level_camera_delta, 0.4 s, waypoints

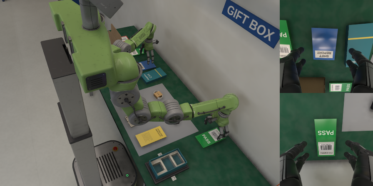R 496 1036 697, 0 100 0, -43 0 90, 101, tips 18 -59 147, 18 59 146, -18 59 146, -18 -59 146. L 110 1036 1359, -1 100 0, 41 0 -91, 119, tips 18 68 147, 18 -67 147, -18 -67 147, -18 67 147. Base. Camera 1133, 4 73 68, 100 -5 0

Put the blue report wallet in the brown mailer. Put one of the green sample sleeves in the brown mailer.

R500500500500500500501t500499500i500500500m500500500r500500500 L498501511500501498500t500500500i500500500m500500500r500500500 B500500500
